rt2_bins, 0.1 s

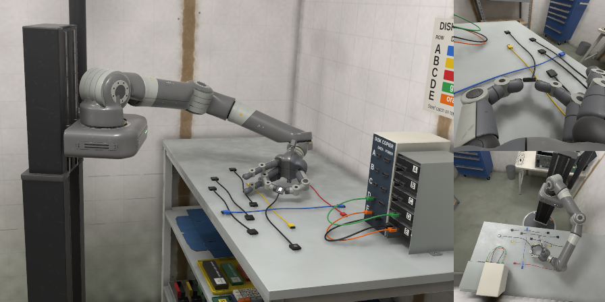R 601 36 39, -29 -88 -37, -95 29 5, 20, tips 0 -23 158, 30 112 167, 0 20 160, -30 111 167. Base. Camera 432 -1663 613, 0 97 -26, 100 2 5

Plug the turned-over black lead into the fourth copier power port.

0 129 129 128 128 128 128 219 128 128 128 128 132 125 128 128 128 128 131 126 128 128 128
